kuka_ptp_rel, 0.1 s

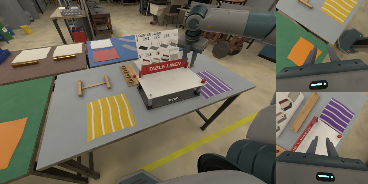R joints 122 63 -114 108 -96 97 104, 577 -494 215, 14 -33 -93, -89 -45 2, 36. L joints 84 92 -55 127 -69 93 -5, 407 435 257, 24 -24 -94, -71 -70 0, 45. Torso joints 648. Base. Camera 130 -25 554, 66 -22 -72, -31 -95 0

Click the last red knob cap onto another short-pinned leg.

R: PTP_REL {A1 -0.59, A2 -2.26, A3 1.19, A4 -2.26, A5 1.03, A6 -1.11, A7 -4.85}
